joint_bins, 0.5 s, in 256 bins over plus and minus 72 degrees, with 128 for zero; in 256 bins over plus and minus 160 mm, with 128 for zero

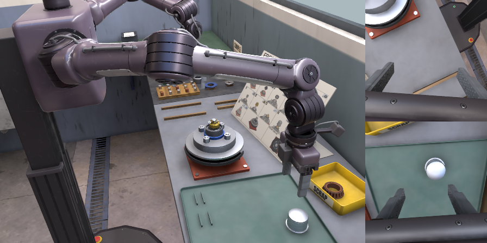R joints 104 43 -130 56 -69 26 -74, 572 -440 142, 0 1 -100, -4 -100 -1, 74. L joints 111 44 -118 105 -64 29 30, 434 143 188, -18 -30 -94, -84 54 0, 110. Torso joints 818. Base. Camera 199 -1010 705, 15 85 -50, 98 -21 -7

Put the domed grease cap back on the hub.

107 121 135 104 134 129 117 172 128 128 128 128 128 128 128 254 130 128 128 128
